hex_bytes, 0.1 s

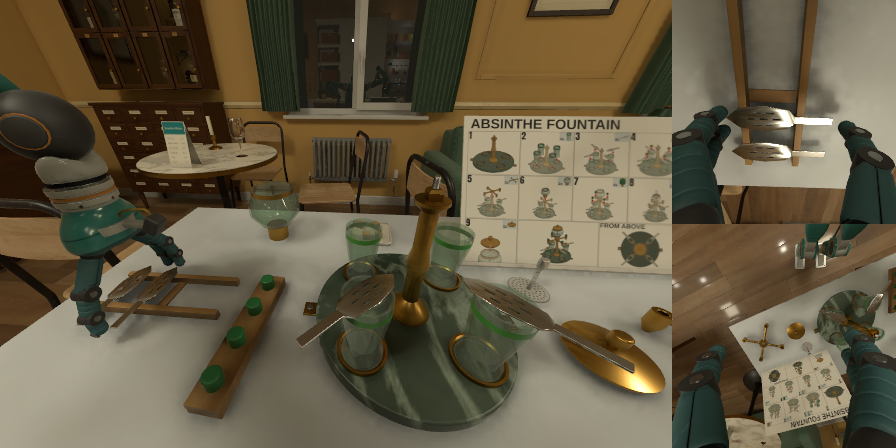R 343 -157 17, 0 100 0, -91 0 42, 126, tips 0 -75 146, 12 74 147, -12 74 147. L -312 265 261, 0 100 0, -9 0 -100, 123, tips 0 71 146, 12 -69 147, -12 -69 147. Base. Head 25 30. Camera 302, 0 50 87, 100 0 0

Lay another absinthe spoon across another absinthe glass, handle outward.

8008008008008008000008008008008008008008008008008058008378008008001348007EE80280081B80080081A801800800800800800
